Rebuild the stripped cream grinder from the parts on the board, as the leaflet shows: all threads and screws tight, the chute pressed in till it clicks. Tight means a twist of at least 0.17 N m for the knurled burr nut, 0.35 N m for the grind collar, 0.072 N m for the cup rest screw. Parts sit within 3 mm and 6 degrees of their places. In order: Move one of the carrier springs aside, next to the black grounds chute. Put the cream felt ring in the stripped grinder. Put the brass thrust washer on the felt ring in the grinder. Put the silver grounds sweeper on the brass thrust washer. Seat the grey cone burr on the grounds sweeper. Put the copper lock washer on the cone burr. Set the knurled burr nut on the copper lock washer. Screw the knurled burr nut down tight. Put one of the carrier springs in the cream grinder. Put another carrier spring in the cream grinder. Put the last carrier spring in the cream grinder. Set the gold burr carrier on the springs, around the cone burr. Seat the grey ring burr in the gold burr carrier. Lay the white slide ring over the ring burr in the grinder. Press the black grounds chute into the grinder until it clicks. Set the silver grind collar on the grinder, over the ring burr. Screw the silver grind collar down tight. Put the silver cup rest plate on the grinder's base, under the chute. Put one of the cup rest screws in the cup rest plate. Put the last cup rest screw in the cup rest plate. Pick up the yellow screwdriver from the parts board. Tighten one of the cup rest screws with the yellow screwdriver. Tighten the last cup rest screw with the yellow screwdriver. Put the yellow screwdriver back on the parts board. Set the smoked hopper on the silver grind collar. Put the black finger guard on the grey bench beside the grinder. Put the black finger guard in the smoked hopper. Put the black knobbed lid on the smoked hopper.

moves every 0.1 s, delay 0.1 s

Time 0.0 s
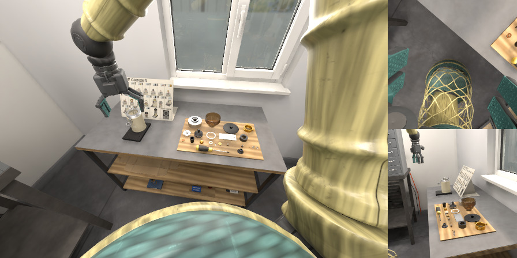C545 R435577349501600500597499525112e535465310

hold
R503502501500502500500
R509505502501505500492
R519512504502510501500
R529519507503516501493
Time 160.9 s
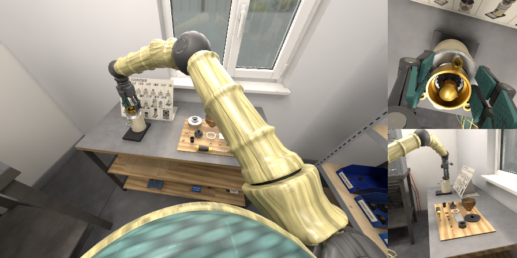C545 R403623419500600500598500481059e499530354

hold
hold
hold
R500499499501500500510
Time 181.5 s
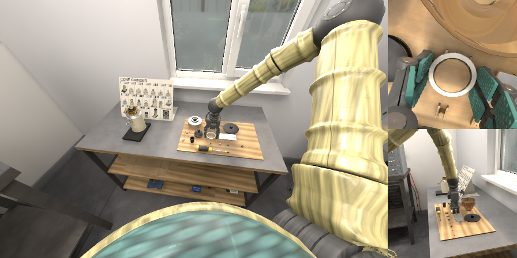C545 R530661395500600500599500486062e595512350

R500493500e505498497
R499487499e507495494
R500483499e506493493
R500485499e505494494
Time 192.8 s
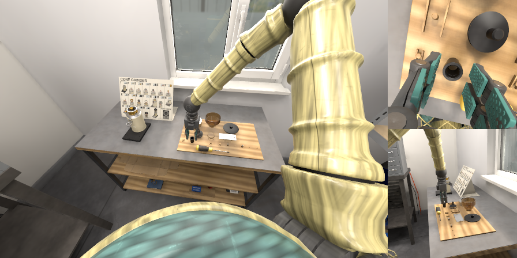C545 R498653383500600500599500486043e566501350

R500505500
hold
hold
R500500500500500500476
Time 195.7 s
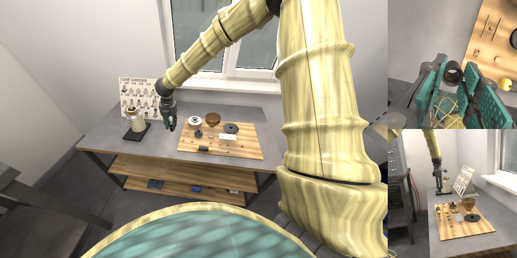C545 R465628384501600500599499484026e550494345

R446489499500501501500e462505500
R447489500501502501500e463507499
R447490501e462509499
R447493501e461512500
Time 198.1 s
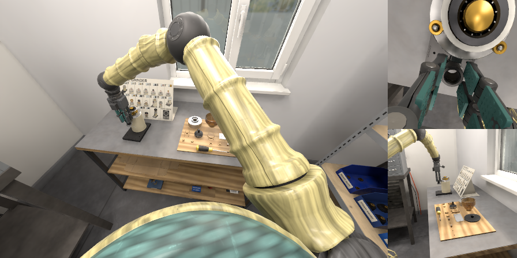C545 R399628398501600500598499481026e497520349

R500511500
R500509500
R500505500
hold
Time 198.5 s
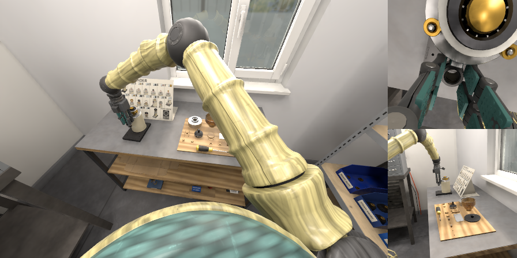C545 R399633397501600500598499481026e497523350

R500500500
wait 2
R500502500
R500504500
R500506500
R500508500
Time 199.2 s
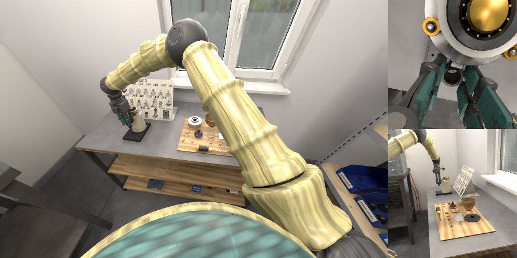C545 R399633398501600501598500481026e496523350

R500510500500499500500
R500511500
R500510501500500500500
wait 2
R500507501
R500503501
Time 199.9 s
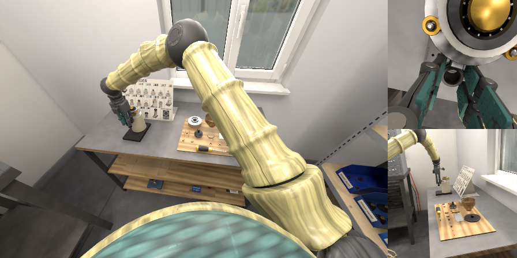C545 R399634398500600501598500482026e496523350

R500500501
R500497500
R500496500
hold
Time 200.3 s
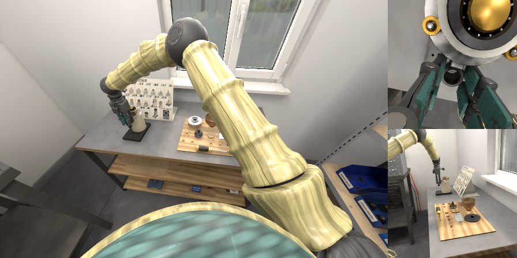C545 R399634397500600501598500482026e497522349

hold
R500497501
R500498501500500500511
hold
R500499500
hold
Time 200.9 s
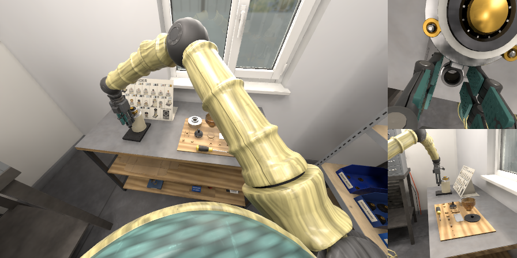C545 R399633398500600501598500482037e497522350

R500500499
R500494499
R501487497e505494499
R503482485e509484496
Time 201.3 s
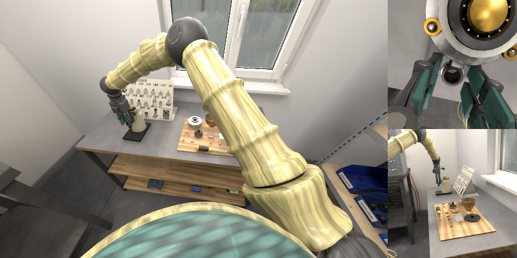C545 R399632397500600501598500482037e497522349

R509481473
R526485474
R544491482
R554496491e544474501
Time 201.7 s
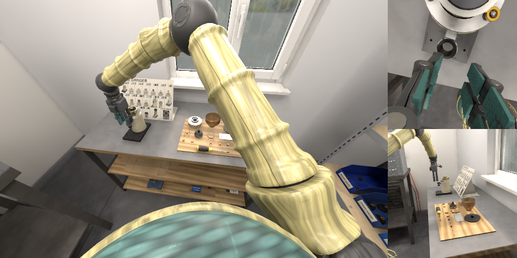C545 R407625388500600501598500482037e507508346

R555498497499500500504e546480503
R554500504e544486504
R553501511499500499510e542491506
R552504519499499499500e540497509
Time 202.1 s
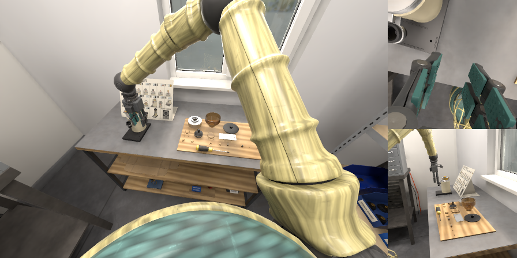C545 R427624387500600501598501482041e521501347

R550506525499499500506e538501509
R549508527e537505509
R547507526500499499505e536506508
R547506527e535506508
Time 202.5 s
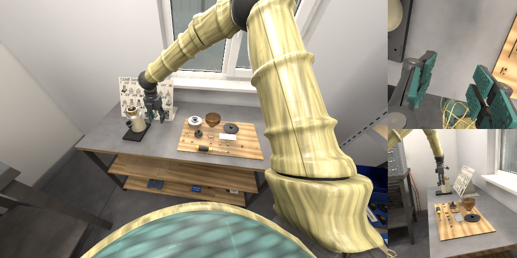C545 R449626396499600500599501483054e539501350

R547506527500499500506e534506507
R548507527e534507506
R547507526500499500506e534509505
R547507526e533510504
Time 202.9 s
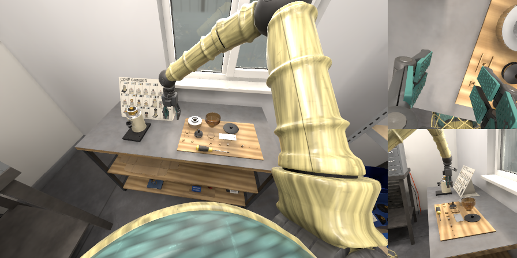C545 R470629408499600500599501484065e554504353

R547507526500499499505e531510504
R545512525e528512505
R542518523e525515506
R535524520e519518507
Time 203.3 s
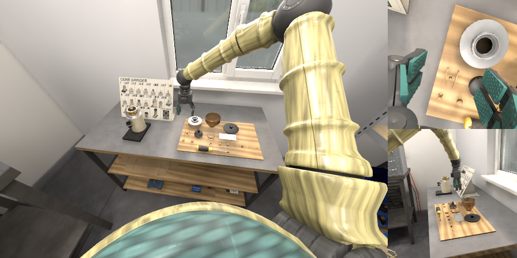C545 R490633419500600500599500486077e569509355

R527526516
R517522509
R508514505
R503507502501500500500
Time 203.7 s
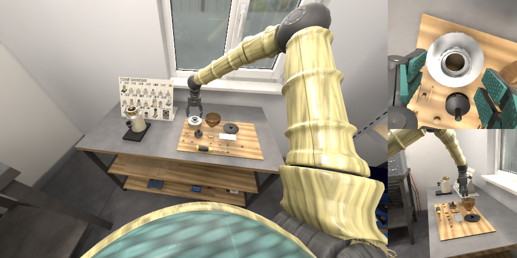C545 R503644426500600499599500486077e575517358

hold
hold
hold
R499503499500500500492
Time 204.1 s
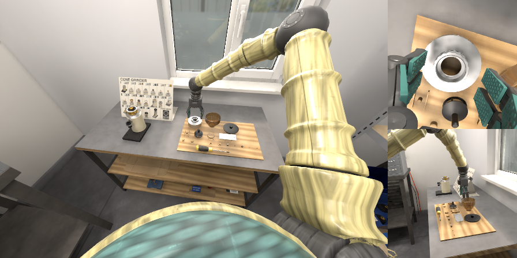C545 R504645427500600500599500486077e575517359

R498508499500500500490
R499511500
R499512501
R499511500
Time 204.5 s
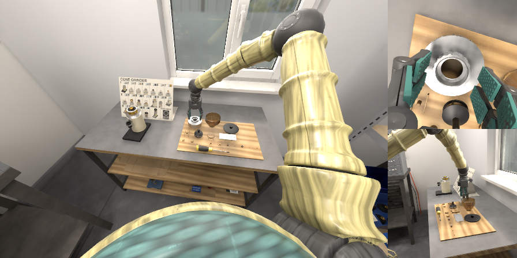C545 R503649426500600500599500486067e574519359

R500510499e500507504
R500507499e501506503
R500504500
hold
